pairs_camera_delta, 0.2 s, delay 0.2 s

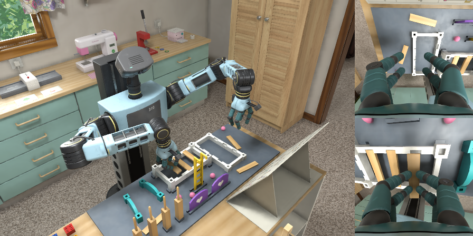R -29 194 1181, 17 70 69, -73 56 -39, 6, tips 19 -11 129, 19 11 129, -19 12 129, -19 -10 129. L 278 18 1226, 4 82 57, -75 40 -53, 39, tips 19 28 131, 19 -27 131, -19 -27 131, -19 27 131. Base. Camera 923, -4 -82 -57

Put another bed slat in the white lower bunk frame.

R: position x=+2 y=+9 z=+8 rotation rx=+0.4 ry=-0.4 rz=-0.5 grip=-6 thumb thumb_x=+0 thumb_y=+11 thumb_z=-5 index index_x=+0 index_y=-18 index_z=-9 middle middle_x=+0 middle_y=-19 middle_z=-9 ring ring_x=+0 ring_y=+20 ring_z=-10 | L: position x=+0 y=+0 z=+0 thumb thumb_x=+0 thumb_y=+0 thumb_z=-1 index index_x=+0 index_y=-1 index_z=+0 middle middle_x=+0 middle_y=-1 middle_z=+0 ring ring_x=+0 ring_y=+0 ring_z=+0 | base forward=+0 left=+0 turn_left=+0.0
